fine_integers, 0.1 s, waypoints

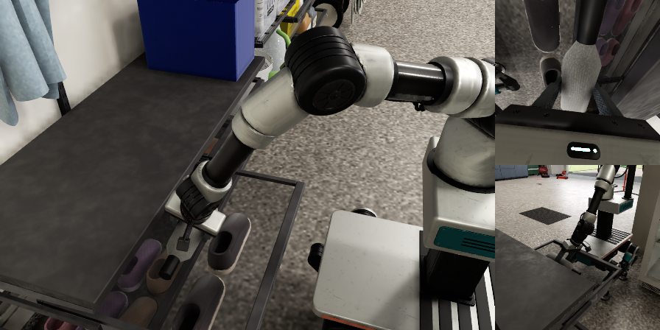R 601 103 539, 32 -40 -86, 94 0 35, 75. Camera 239 756 1320, 24 -75 -62, -95 -31 0
60090,10314,53873,19096,17683,-510,7490

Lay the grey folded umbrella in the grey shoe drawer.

63060,10343,46293,19177,17626,-367,6519
